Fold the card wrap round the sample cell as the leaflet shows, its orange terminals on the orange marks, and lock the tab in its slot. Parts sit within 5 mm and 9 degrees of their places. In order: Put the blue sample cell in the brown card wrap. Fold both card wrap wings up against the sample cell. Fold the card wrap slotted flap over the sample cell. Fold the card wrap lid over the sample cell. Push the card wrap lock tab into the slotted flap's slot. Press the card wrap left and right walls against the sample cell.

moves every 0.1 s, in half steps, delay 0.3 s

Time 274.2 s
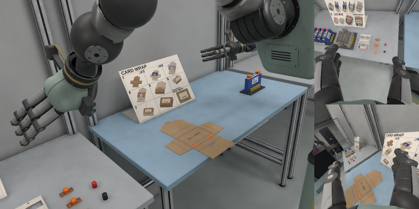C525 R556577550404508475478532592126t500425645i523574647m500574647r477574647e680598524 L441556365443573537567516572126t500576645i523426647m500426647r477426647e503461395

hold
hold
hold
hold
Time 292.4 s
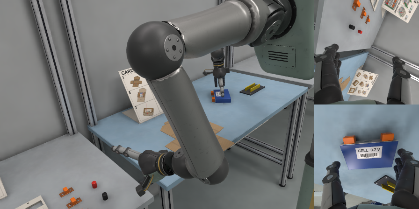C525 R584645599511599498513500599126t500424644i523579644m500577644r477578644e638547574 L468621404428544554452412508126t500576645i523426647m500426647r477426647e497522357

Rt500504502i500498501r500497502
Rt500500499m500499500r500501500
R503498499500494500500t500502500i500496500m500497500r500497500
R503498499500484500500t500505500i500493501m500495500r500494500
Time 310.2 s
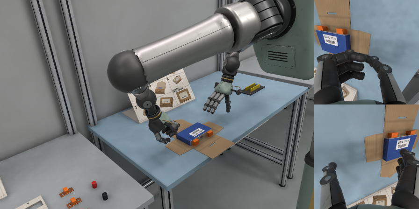C525 R564643527471593477429463440126t500415640i523583641m500583641r477583641e647547575 L498643472528593524429537440000t500500644i523489609m500487611r477489609e480541389

Rt500596481i500440507m500439506r500442506 Lm500501500
Ri500462501m500462501r500462500 Lt500499501m500501500
Rt500537481
Rt500516491i500496499m500492499r500493498
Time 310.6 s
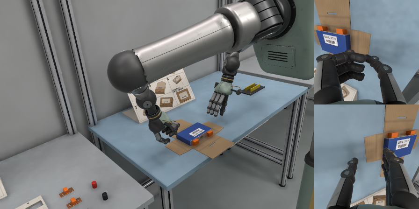C525 R564643527471593477429463440012t500499652i523529657m500528657r477529657e647547575 L498643472528593524429537440000t500501644i523489608m500488609r477489608e480541389

Rt500508494i500493492m500478491r500487491
Rt500493499i500493476m500476475r500494476
Rt500485500i500498459m500482458r500502460
Rt500483500i500504460m500486456r500509465
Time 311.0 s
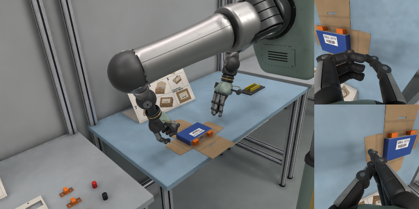C525 R564643527471593477429463440000t500519644i523510655m500529657r477507653e647547575 L498643472529593524429537440000t500500645i523489608m500488609r477489608e480541389

Rt500481503i500510476m500485464
Rt500490500m500495482r500506494
Rt500494500i500505498m500500495r500504497
Rt500497501i500502499m500500498r500502497
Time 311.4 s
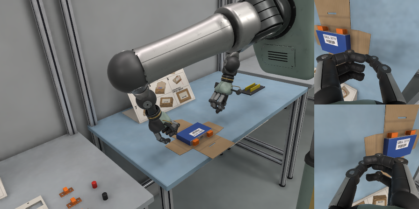C525 R564643527471593477429463440000t500504644i523506611m500512614r477507613e647547575 L498643472529593524429537440000t500500645i523489608m500488609r477489608e480541389

R503506499t500499501 L501504498
R502516497498498499500m500499499 L500514496
R504524493e488506497 L499520494
R504526493e491508496 L497524493503500499500
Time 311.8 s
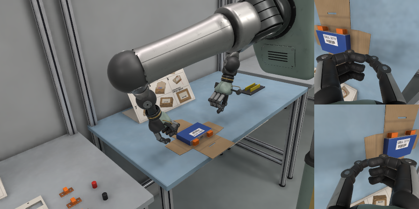C525 R564643527471593477429463440000t500499644i523511609m500513609r477511609e647548575 L498643472528593524429537440000t500500645i523489608m500488609r477489608e480541389

R503530495t500501501m500499499 L500528496
R500538496 L504538498500500500500
R499540497 L508538503
R498532496 L508532503
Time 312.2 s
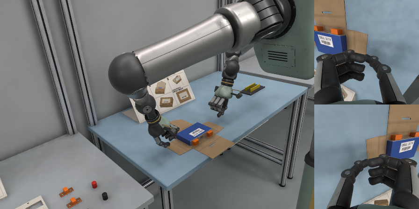C525 R565648525472593476429463440000t500499644i523511608m500512609r477511609e646549574 L498648471529593524429538441000t500500645i523489608m500488609r477489608e480542389

R497520493 L508518505
R494506491 L510506507
R490500489 L513500509
R490498489 L515498510
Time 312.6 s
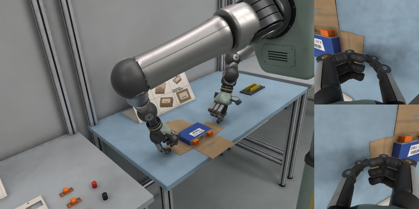C525 R564656525472593476429463440000t500500645i523511608m500511608r477511609e644554573 L499656471529593524429538441000t500500645i523489608m500488609r477489608e481546392

R493496493 L513496506
R494494494 L511494505
R496490495 L509492504
R498484496t500504498 L508486503
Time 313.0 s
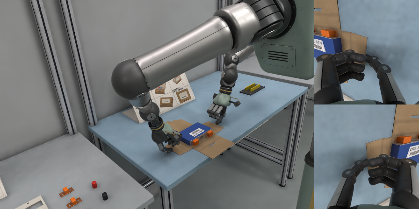C525 R562656523472593476429463440000t500498646i523511608m500511608r477511609e641555572 L500656473529593524429537440000t500502646i523489608m500488609r477489608e480547393

R496478495t500505497 L507478504t500495498
R494474494t500506497 L510474507t500494497
R491472492t500507496 L513474509
R489474488t500508496 L517474511t500492496
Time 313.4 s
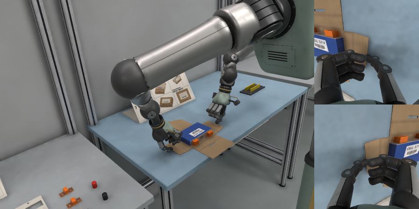C525 R561654522472593476429463440000t500496647i523511608m500511608r477511609e641554572 L501653473529593524429537440000t500504647i523489608m500488609r477489608e480546393

R485476486t500509496 L518476512t500491495
R484480485 L519480515t500490495
R493488493t500509496 L512488508t500491495
R508498505 L496498495t500494497
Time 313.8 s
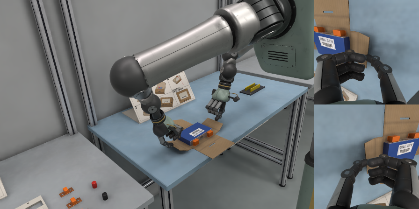C525 R560648521472593476429463440000t500498646i523511608m500511608r477511609e639552573 L503648475528593524429537440000t500503646i523489608m500488609r477489608e480544392

R522506517t500499500e518494505 L482506484t500501501
R529514521t500496502e526496505 L476514478t500504502
R527518520e525502502 L479518477t500504503
R522520514t500496502e517504499 L485518483t500503502
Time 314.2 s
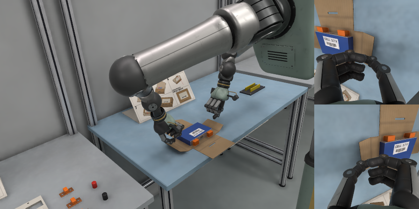C525 R560648522472593476429463440000t500505642i523511608m500511608r477511609e641551573 L502648474529593524429538441000t500495642i523489608m500488609r477489608e480544391

R513514509t500498501 L493512493
R505506503 L497506498
hold
hold
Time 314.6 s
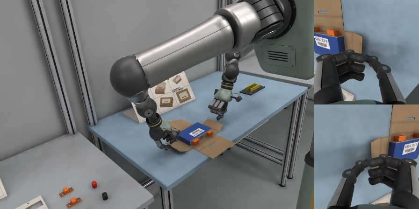C525 R564652525471593476429463440000t500501645i523511608m500511608r477511609e645552573 L498651471529593524429538441000t500499645i523489608m500488609r477489608e481544390

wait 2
R500512500 L504512500
R498524499 L508522503
R494520494 L511520505
R489508491 L513508509
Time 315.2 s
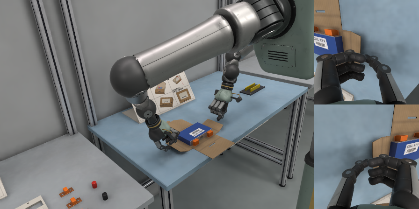C525 R564652525472593476429463440000t500501645i523511608m500511608r477511609e645552573 L498652471529593524429538441000t500499645i523489608m500488609r477489608e481544390

R489500488 L515500510
R490498486 L517498511
R490494489 L515494510
R491490492 L512490510
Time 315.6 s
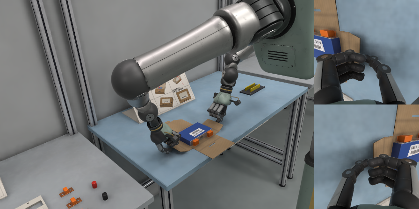C525 R562656524472593476429463440000t500501645i523511608m500511608r477511609e642555572 L500656472529593524429538441000t500499645i523489608m500488609r477489608e481547393

R488482490 L516480513
R485472486 L519472515
R485466483 L522466514
R483462479 L526462515
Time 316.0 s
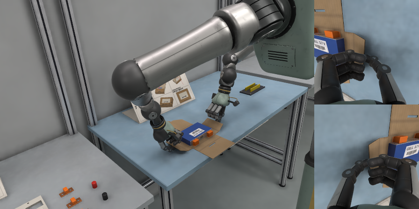C525 R560655522472593476429463440000t500500645i523511608m500511608r477511609e640555572 L502655474529593524429538441000t500500645i523489608m500488609r477489608e481547394

R482464472 L532462516
R480466465 L537466517
R476474460e457492493 L546474518
R478482457 L548484517t500499499
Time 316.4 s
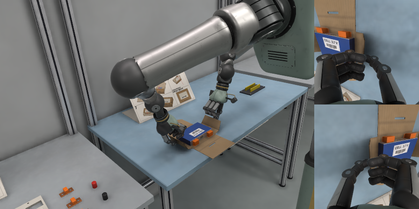C525 R556649518471593476429463440000t500500645i523511608m500511608r477511609e636553572 L506648477529593524429538441000t500500645i523489608m500488609r477489608e480546394

R479492455 L548492517501500498500
R478498460497500501500 L550500515502500497500
R486506470495500504500t500501500 L542510508508500491500
R496508481495500508500 L534516503511500486500
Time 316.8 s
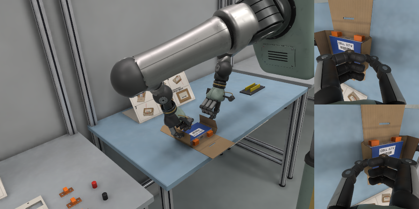C525 R551643510472593476429463440000t500500645i523511608m500511608r477511609e628552570 L515643481529593524429538441000t500500645i523489608m500488609r477489608e479547397

R503504492 L523522498511500486500
R503494502499500502500 L517522499508500491500
R504480517502500497500 L510518499505500496500
R499466531504500493500 Lt500501501
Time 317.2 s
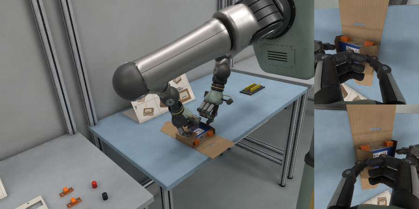C525 R547644504469591473430459441000t500500645i523511608m500511608r477511609e625555568 L523645483535589529432545442000t500499645i523489608m500488609r477489608e480550397

R483460541507500493500 L503502499
R468462546507500493500
R466470542504500493500e463464498
R470480531503500495500 Lt500502501
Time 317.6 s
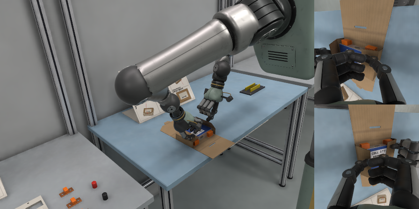C525 R547640507471592475430461441000t500500645i523511608m500511608r477511609e625552569 L526648483538586532434550445000t500499644i523489608m500488609r477489608e481552395

R485488516
hold
Lt500503501
hold
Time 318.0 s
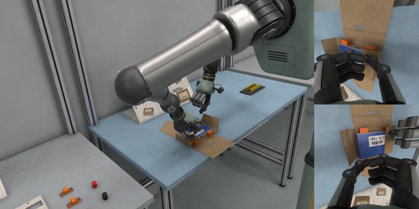C525 R540634516475594478428467439000t500500645i523511608m500511608r477511609e618544569 L526648483538586532434550445000t500499644i523489608m500488609r477489608e481552395

Rt500499500m500500501
Rt500489504i500504511m500503512r500504511 Lt500503502
Rt500464508i500520531m500520531r500520530
Rt500446505i500546537m500546537r500547537
